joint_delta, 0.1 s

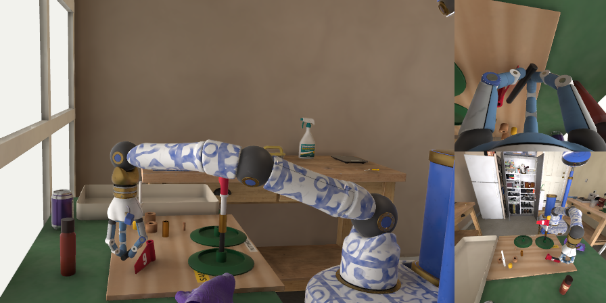R joints -3 65 -52 44 46 85 -7, 668 -154 82, 0 0 -100, 92 -39 0, 8, tips 0 -17 146, 6 7 143, -7 7 143. Torso joints 580. Base. Camera 660 969 521, -22 -97 -15, -98 21 4

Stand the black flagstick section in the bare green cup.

R489460485511489533502492t500510495i494493495m505494496 B500500500
